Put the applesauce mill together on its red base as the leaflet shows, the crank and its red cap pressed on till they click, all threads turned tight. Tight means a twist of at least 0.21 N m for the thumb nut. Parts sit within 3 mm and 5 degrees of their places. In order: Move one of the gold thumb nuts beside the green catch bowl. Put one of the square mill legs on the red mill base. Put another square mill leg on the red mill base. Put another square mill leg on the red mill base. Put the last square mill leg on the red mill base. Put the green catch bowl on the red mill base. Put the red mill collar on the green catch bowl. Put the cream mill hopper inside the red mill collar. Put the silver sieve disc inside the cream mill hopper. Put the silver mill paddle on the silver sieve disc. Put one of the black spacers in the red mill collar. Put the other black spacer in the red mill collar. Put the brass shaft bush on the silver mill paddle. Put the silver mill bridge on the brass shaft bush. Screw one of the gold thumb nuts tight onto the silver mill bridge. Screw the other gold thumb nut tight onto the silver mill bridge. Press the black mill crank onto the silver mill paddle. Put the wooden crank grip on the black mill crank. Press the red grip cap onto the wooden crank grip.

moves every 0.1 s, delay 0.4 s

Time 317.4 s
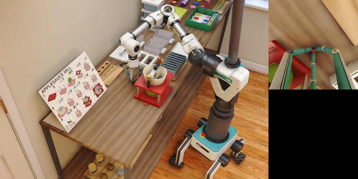C543 R501831621500600500521500598013t500488699i512506700m488507699e559739686

R513435497e512491503
R517429497
R519426496500501500500
R521426495
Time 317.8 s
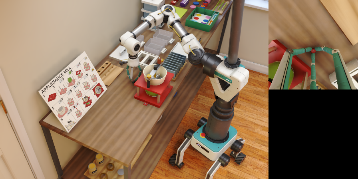C543 R501827621500600500521500598013t500488699i512506700m488507699e560738686

R522426493
R525427491500501499500
R528428489e513470490
R534432486500501499500e521461487
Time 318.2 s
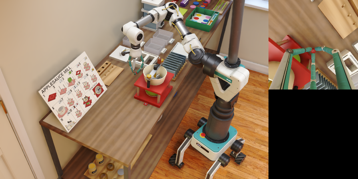C543 R504809620500600500521500598013t500488699i512506700m488507700e565734687

R541437483e526461487
R550446481500501500500
R556456479
R558469480e519490499
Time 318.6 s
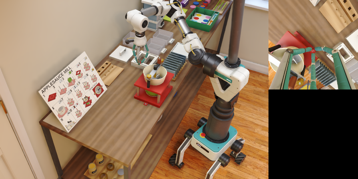C543 R512783617500600500523500597013t500488699i512506700m488507700e569727685

R555481483e515497502
R540495488
R525505494
R512507497
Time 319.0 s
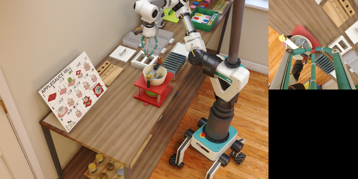C543 R526765612500600500524500597013t500488699i512506700m488507700e578715682

hold
hold
hold
hold
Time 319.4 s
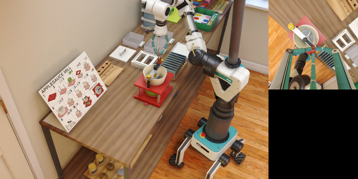C543 R540762607500600500524500597013t500488699i512506700m488507700e583714682

R501499500
hold
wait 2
R502501500500500499500
R502503501500501498500i490496496m509495497
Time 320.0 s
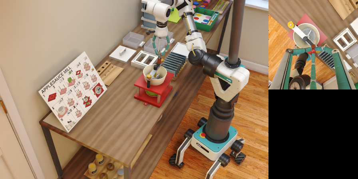C543 R541763607500600500524500597013t500488699i512506700m488507700e582715683

R502504501
hold
hold
hold
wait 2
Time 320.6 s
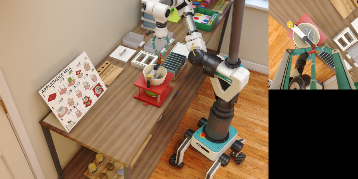C543 R541764607502600500525500597013t500488699i511507699m488507700e582715683

hold
R501501499500500499500
R501503499
R501506499
R502507499500500499500
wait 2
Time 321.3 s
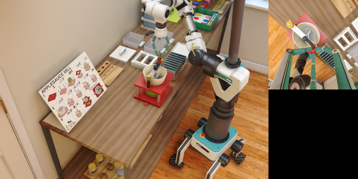C543 R541765607503600500525500597013t500488699i511507699m488507700e582715683

hold
hold
R501499500t500505498i493496497m508497497
Rt500502499i498499499m503499499
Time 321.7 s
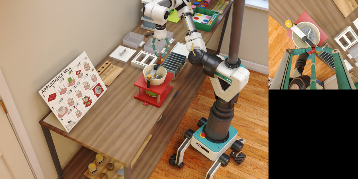C543 R541767607504600500525499597013t500488699i511507699m488507700e581716683

Rt500499500i501500500m499500500
Rt500498500i501501500m499500500
Rt500498500i501501500m498500500
Rt500498500i502501500m498501500
Rt500495500i504502500m496502500
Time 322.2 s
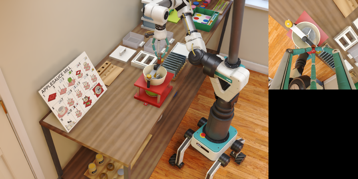C543 R541767607504600500525499597014t500488699i512507699m488508700e581716683

Rm497502500
Ri502501500
hold
R502498500
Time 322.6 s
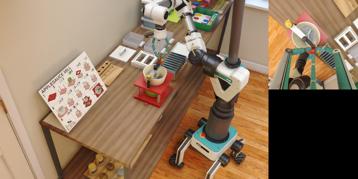C543 R541767607504600500525499597018t500485699i514508699m486508700e581716683

R502491500500500502500m501500499
R503485501501500504500t500502500i498498500m504498499
R503485501t500504500i496497500m505497500
Rt500504500
R502496500500500501500t500504500i496498500m504498500
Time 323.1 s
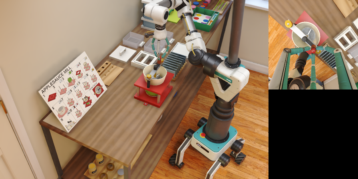C543 R541767607504600500525499597026t500481699i517510699m483510700e581716683

Rt500504500i496498500m505497500
Rt500504500i496498500
Rt500504500i496498500m504497500
Rt500504500i496498500m505497500
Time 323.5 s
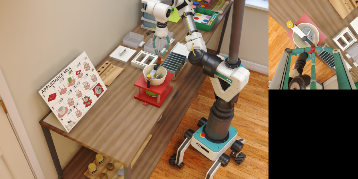C543 R541764607501600500525499597016t500485699i513507699m488507700e582715683

Rt500504500i496498500
Rt500504500i496498500m504498500
Rt500505500i496497500
Rt500502499i497498498m504498498
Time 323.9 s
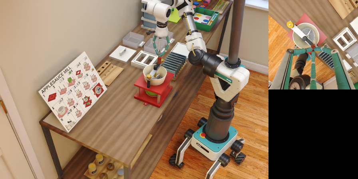C543 R541764607500600500525500597005t500491699i508505699m493504700e582715683

Rt500505498i493496497m508495497
Rt500505498i493496497
Rm508495497
hold
hold
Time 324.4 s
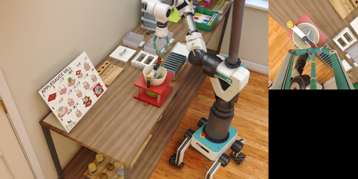C543 R541764607500600500525500597000t500494700i506503700m495503700e582715683

hold
R501503500
R501507500
R501510499
R501512499
R500514499
R500516499
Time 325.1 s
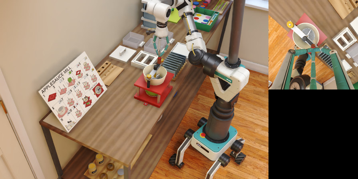C543 R541764607501600500525500597000t500494699i505503700m496503700e582715683

R500517499t500508498i489494497m511494497
Rm511493497
Rt500507498
hold
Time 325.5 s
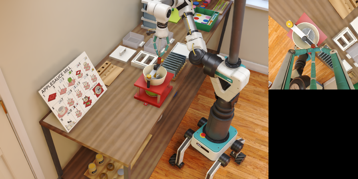C543 R542765607500600500525500597000t500494699i506503699m496502699e582715683

hold
R499510499
R499505499
R500499499
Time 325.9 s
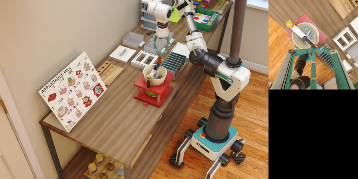C543 R542765607500600500525500597000t500495699i506504698m496503698e582716683

R500495499m511493497
R501494499t500502499i495497498m506496498
Rt500494500i504502499m496502499
R502495500t500488500i510506500m489506500
Rt500489500i510506500m489507500
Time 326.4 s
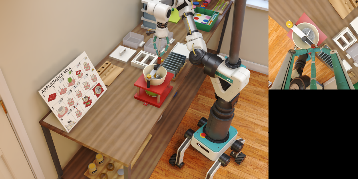C543 R542764607500600500525500597000t500495699i505503699m496503699e582716683

hold
R502499499
R502504499
R502508499e499504503
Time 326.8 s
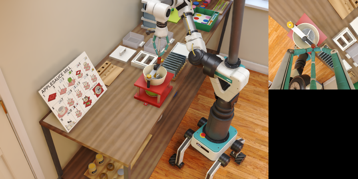C543 R541763607501600500525500597008t500488699i509505699m491505699e582715683

R502512499e499505503
R502512499t500502500i498499500m502499500
R502509499t500505500i496498500m504497500
R502506499
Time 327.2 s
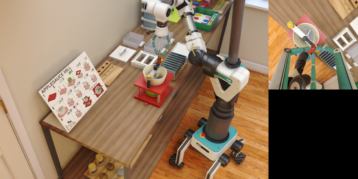C543 R541763607500600500525500597024t500482699i516509699m484509699e582715683

Rt500505500i496498500m504498500
Rt500505500i501501500m504498500
Rt500501499i498499499m502499499
Rt500503499i493496498m505497498
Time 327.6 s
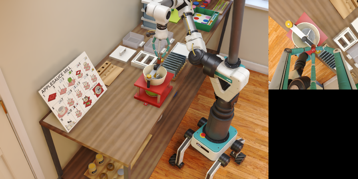C543 R541767607500600500525500597019t500484699i514508699m486508699e582716683

hold
Rt500504499
hold
Ri495497498
Rm505498498
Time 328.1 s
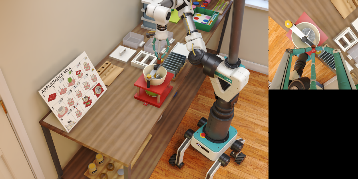C543 R542768607500600500525500597014t500487699i513507699m489506699e582716684

hold
hold
R501496500
R501494500
hold
hold
Ri494497498m505499499
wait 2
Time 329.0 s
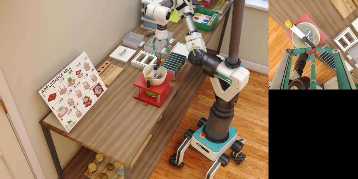C543 R541767607500600500525500597014t500488699i513507699m489506699e582716684

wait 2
R502499499
R503501499
hold
R502501500t500503499i496498499m504499499
R502500500t500501500i499499500m501500500
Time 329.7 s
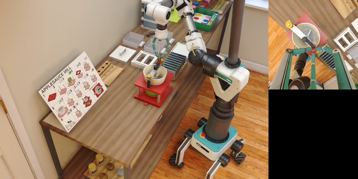C543 R541767607500600500525500597014t500487699i513507699m489506699e582716684

Rt500499500i501500500m499500500
Rt500498500m499500500
Rt500497500i501500500m498501500
Rt500497500i502501500m498501500
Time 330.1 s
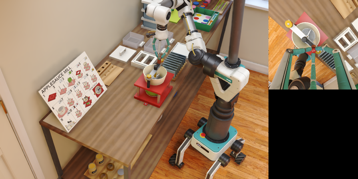C543 R542768607500600500525500597014t500488699i513507699m489507699e582716684

Rt500495500i504502500m496502500
hold
Ri501500500
Ri499499500
R502497500
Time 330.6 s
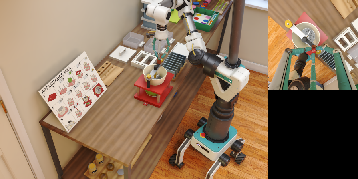C543 R542768607500600500525500597018t500485699i515509700m487508700e582716684

R503489499
R506479499t500497500i502501500m498502500
R515472497t500492500i507504500m493504500
R524467495t500487500i511507500m488507500
R534465494t500485500i514508500m486508500
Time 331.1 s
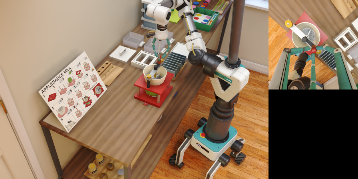C543 R542768607500600500525500597025t500481699i517509700m484509700e582716684

R539464492t500488500i510506500m489506500e508494497
R542463492t500494500e507494497
R542464492e502496497
R538468494e498496497
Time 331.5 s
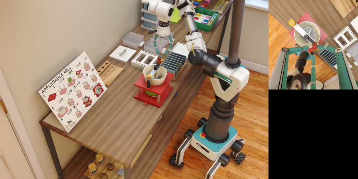C543 R544762606500600500525500597037t500475699i522512700m479512700e584713682

R532474495e498497498
R521483497
hold
hold
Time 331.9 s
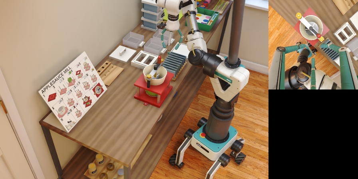C543 R557749604500600500525500597065t500461700i533519700m466519700e588710681

hold
hold
hold
hold
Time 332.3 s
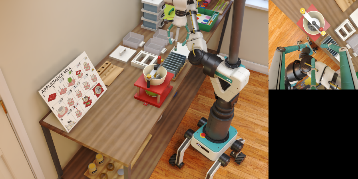C543 R565743602500600500525500597065t500461700i533519700m466519700e589708680

hold
hold
hold
hold
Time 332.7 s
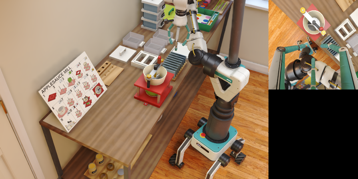C543 R565743602500600500525500597065t500461700i533519700m466519700e589708680

hold
hold
hold
hold
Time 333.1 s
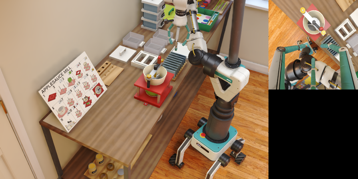C543 R565743602500600500525500597065t500461700i533519700m466519700e589708680

done
